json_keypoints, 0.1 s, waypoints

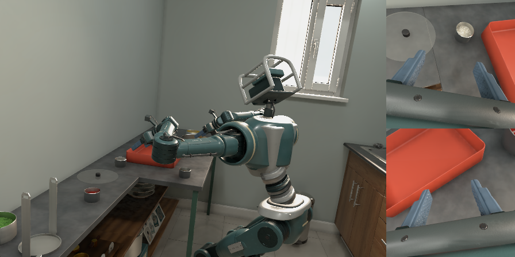R 495 -122 159, 76 10 -64, 14 -99 1, 64. L 493 327 154, 76 10 -64, 13 -99 0, 78. Base. Camera -579 1255 545, 62 -76 -20, -76 -65 10
{"right": {"points": [403.4, -134.1, 235.2, 489.3, -80.3, 158.5, 500.9, -163.3, 159.0]}, "left": {"points": [401.3, 315.5, 231.0, 498.8, 278.7, 153.9, 486.3, 375.9, 154.0]}, "base": [0.0, 0.0, 0.000]}

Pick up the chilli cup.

{"right": {"points": [404.4, -134.5, 236.0, 489.7, -80.1, 159.1, 501.5, -163.1, 159.3]}, "left": {"points": [399.9, 362.3, 235.1, 484.3, 316.9, 147.7, 481.2, 414.9, 149.0]}}
